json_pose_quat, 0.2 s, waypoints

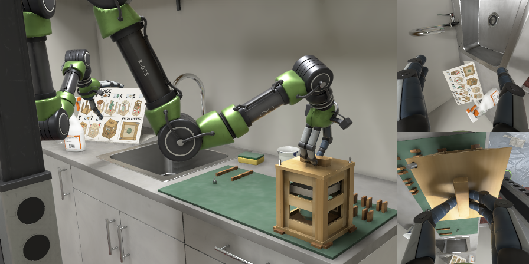R 507 -457 215, -3 15 -99, -100 0 3, 19, tips 0 -18 145, 12 18 146, -12 18 146. L 461 480 291, 82 16 -54, -57 18 -80, 126, tips 0 75 145, 12 -74 147, -12 -74 147. Base. Camera -443 -1083 559, 64 73 -23, 74 -67 -5
{"right": {"position": [0.507, -0.457, 0.215], "rotation": [0.043, -0.705, 0.705, 0.063], "gripper": 0.019, "thumb": [0.000, -0.018, 0.145], "index": [0.012, 0.018, 0.146], "middle": [-0.012, 0.018, 0.146]}, "left": {"position": [0.461, 0.480, 0.291], "rotation": [0.409, -0.590, 0.651, -0.246], "gripper": 0.126, "thumb": [0.000, 0.075, 0.145], "index": [0.012, -0.074, 0.147], "middle": [-0.012, -0.074, 0.147]}, "base": [0.000, 0.000, 0.000]}

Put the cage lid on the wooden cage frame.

{"right": {"position": [0.508, -0.457, 0.214], "gripper": 0.027, "thumb": [0.000, -0.025, 0.145], "index": [0.012, 0.023, 0.146], "middle": [-0.012, 0.024, 0.146]}, "left": {"position": [0.461, 0.479, 0.292]}}
